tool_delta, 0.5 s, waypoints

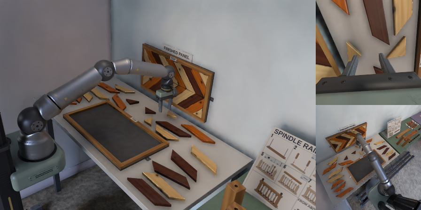R 93 827 1446, 0 100 0, -83 0 -56, 53. Base. Camera 888, 3 49 87, 100 -6 0

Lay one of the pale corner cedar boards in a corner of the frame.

R490480510501500512500
